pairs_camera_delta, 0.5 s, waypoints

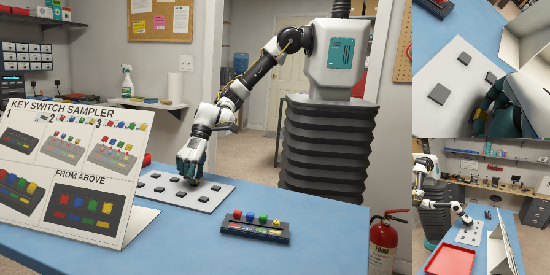R -36 139 987, -5 97 23, -40 19 -90, 5, tips 18 32 107, 18 60 108, 7 44 72, -10 40 63, -21 40 57. Base. Camera 1234, 4 -97 -23

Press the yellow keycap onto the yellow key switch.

position x=+7 y=-20 z=-14 grip=-5 thumb thumb_x=+1 thumb_y=+8 thumb_z=-4 index index_x=+1 index_y=-9 index_z=-5 middle middle_x=+0 middle_y=+0 middle_z=-5 ring ring_x=+0 ring_y=+0 ring_z=-5 little little_x=+0 little_y=+0 little_z=-2
